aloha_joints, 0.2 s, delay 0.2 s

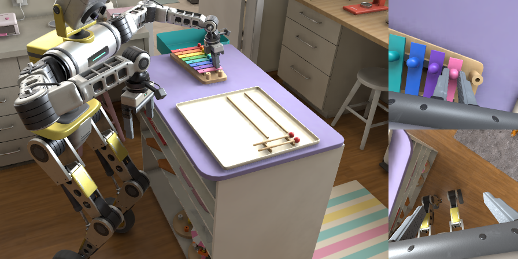R joints 111 50 -91 118 -71 97 -111, 363 -176 1019, 0 0 -100, 0 -100 0, 110. L joints 113 103 -120 86 -100 74 33, 306 634 839, 13 13 -98, 73 -68 0, 17. Torso joints 358. Base. Camera 902 -1056 1719, -31 76 -58, 92 40 2
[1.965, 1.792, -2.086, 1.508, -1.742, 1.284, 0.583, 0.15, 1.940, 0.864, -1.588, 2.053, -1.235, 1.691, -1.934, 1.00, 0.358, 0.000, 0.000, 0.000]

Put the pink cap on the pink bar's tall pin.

[1.963, 1.788, -2.092, 1.503, -1.735, 1.282, 0.581, 0.29, 1.940, 0.865, -1.588, 2.054, -1.234, 1.691, -1.934, 1.00, 0.357, 0.000, 0.000, 0.000]
